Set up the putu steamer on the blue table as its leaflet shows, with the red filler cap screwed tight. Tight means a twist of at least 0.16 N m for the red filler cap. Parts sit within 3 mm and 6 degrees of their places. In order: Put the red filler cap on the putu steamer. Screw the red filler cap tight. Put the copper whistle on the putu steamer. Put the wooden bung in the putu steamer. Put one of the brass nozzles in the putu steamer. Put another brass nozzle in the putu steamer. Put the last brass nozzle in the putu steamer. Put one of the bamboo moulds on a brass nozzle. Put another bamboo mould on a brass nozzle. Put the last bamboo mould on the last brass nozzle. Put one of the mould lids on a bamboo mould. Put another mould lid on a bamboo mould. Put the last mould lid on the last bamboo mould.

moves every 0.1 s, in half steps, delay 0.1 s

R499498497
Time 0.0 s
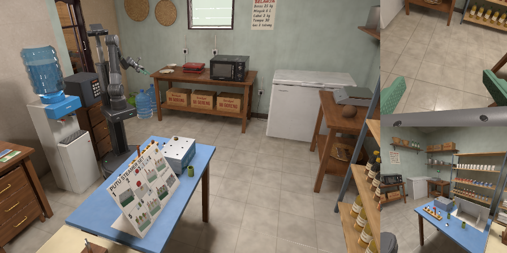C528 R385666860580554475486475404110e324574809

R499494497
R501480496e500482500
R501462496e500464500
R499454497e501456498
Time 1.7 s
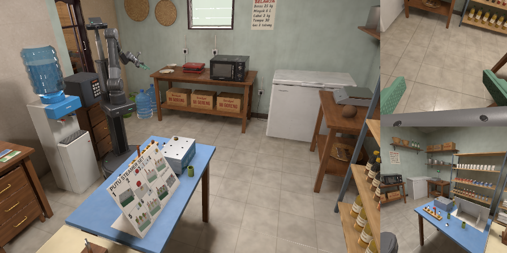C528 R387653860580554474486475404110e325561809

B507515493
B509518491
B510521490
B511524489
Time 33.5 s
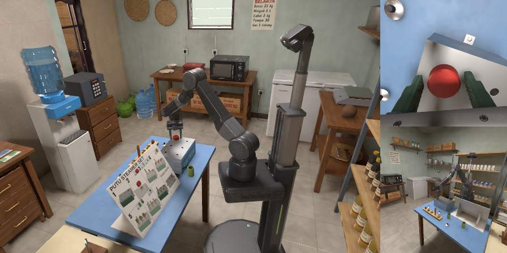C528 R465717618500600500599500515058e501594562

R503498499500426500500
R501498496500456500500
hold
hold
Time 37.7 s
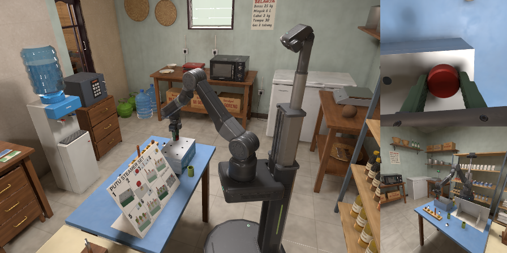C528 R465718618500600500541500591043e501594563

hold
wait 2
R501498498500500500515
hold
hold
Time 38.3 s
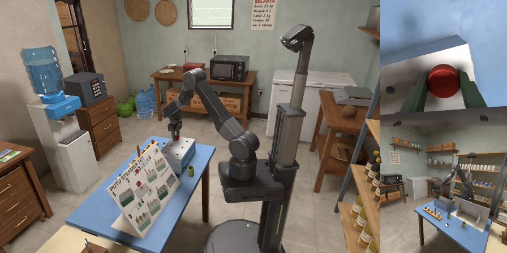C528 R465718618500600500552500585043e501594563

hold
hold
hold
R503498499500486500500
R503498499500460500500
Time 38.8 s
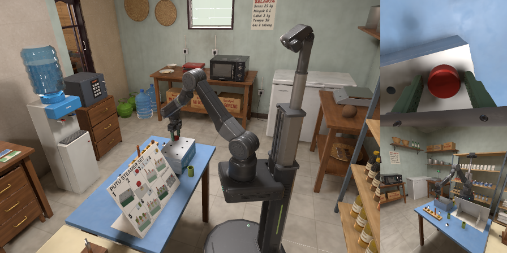C528 R465718618500600500552500585058e501594562

R503498499500434500500
R503498499499418502500
R503498499499410502500
R503498499500408500500
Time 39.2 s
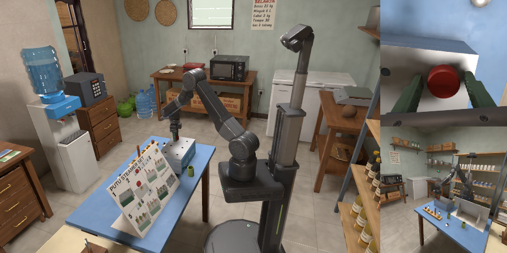C528 R465718618500600500509500600058e501594563

R501498496500414500500
R501498496500426500500
R503498499500448500500
R503498499500476500500
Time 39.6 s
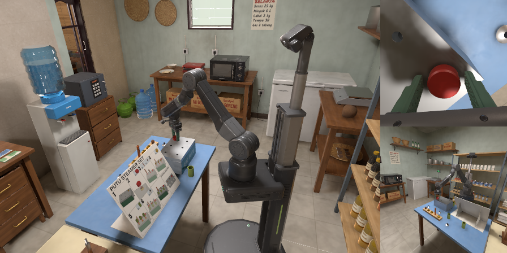C528 R465718618500600500448500585058e501594563

hold
hold
R501498498500502500460
R501498498500502500460
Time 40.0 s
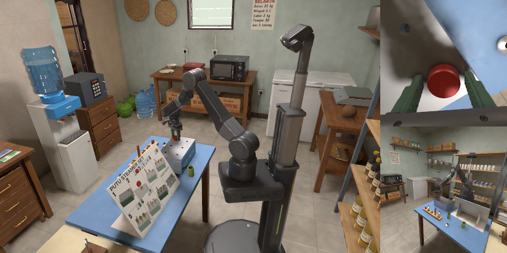C528 R465718618500600500439500579058e501594563

R503498499502500501460
R503498499
R501498498500500500460
R501498498500500500490
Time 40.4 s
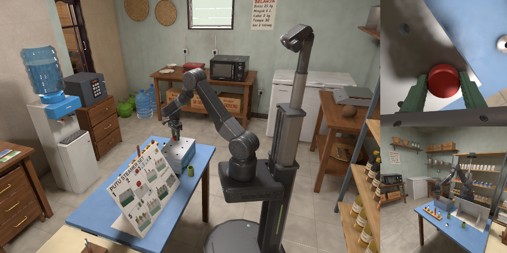C528 R465718618500600500439500579044e501594563

R501498498500514500490
R501498498500542500490
R501498498500566500500
R501498498500580500500
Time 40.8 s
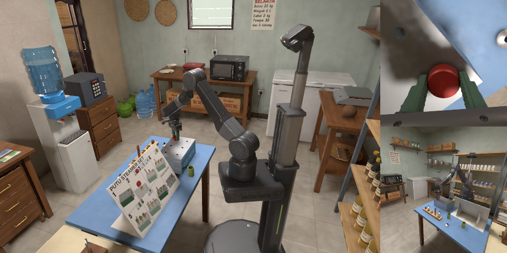C528 R465718618500600500451500587044e501594563

R501498498500588500500
R501498498499592502500
R501498498499586502500
R501498498500576500500
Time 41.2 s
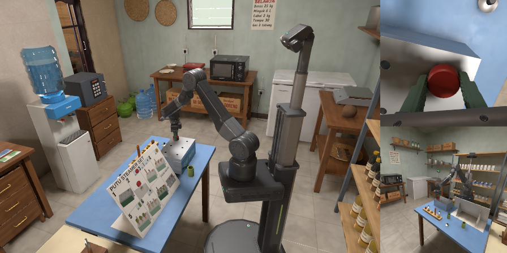C528 R465718618500600500514500599044e501594563

R503498499500556500500
R503498497500526500500
hold
hold
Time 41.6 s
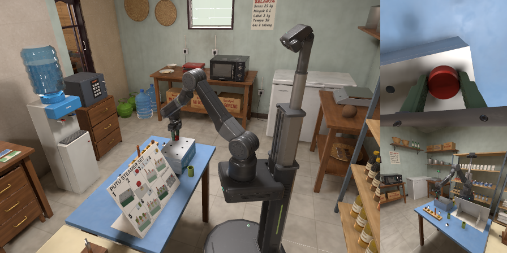C528 R465718618500600500550500587043e501594563

R503498497500506500516
hold
R503498497500504500500
hold
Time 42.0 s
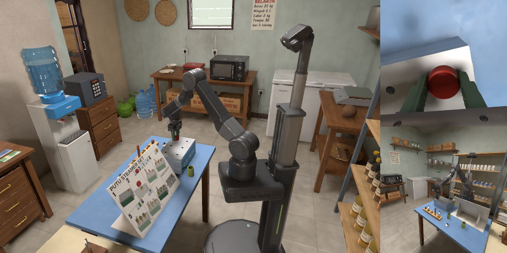C528 R465718618500600500550500586043e501594563

hold
hold
R503498499
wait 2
R497480497501500503500
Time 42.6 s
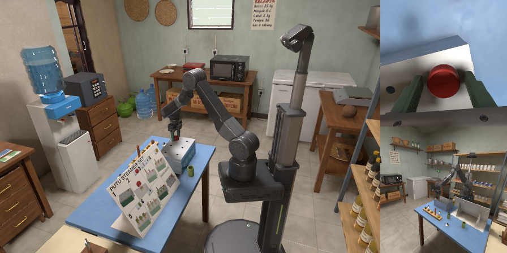C528 R465718618500600500552500586059e501594563

R487464493502498505500
R465454485506494508500
R438452478507492511479
R415462472509488516500
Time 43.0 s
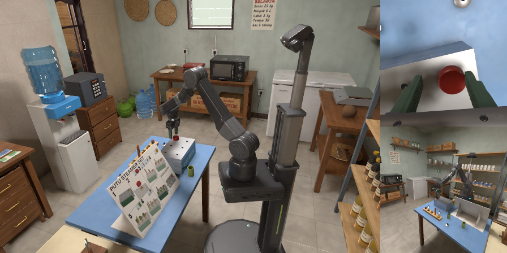C528 R457709615494600503549500587059e502589557

R399474466510486520500
R394486464511488523500
R392494464511488523500
R392502464509488522500
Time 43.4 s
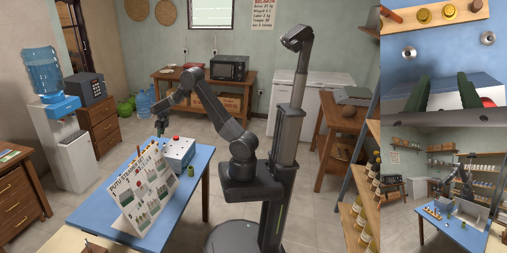C528 R437706609480597509541500591038e498589552

R394506464508488524500
R396510463509490522500
R404512466508492520500
R425514471504492514500
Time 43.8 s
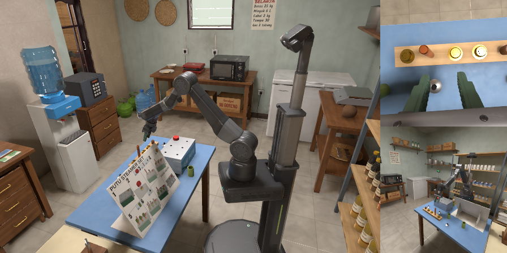C528 R413708601464592513533499594038e490594547

R451510483501494509500
R477504492
R495500496501500503500
hold
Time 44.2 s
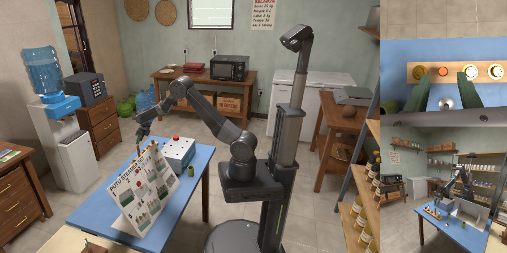C528 R403710598459590513530500595038e484599545

hold
R491528501
R482558504
R482568502
